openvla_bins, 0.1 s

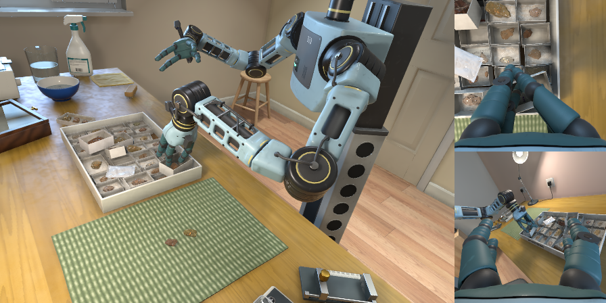R -162 -306 989, -12 62 -77, -95 15 26, 112, tips 19 -66 131, 19 66 131, -19 66 131, -19 -66 131. L -151 6 841, -32 57 76, 82 -23 52, 0, tips 19 -22 128, 19 -32 141, -19 -19 141, -19 18 140. Camera 531, 10 -84 -53

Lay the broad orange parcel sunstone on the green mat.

128 128 128 128 128 128 255 128 128 128 128 128 128 128 128 128 128 128 128 128 128 128 128 128 128 0 128 128 128 128 128 128 128 128 128 128 128 128
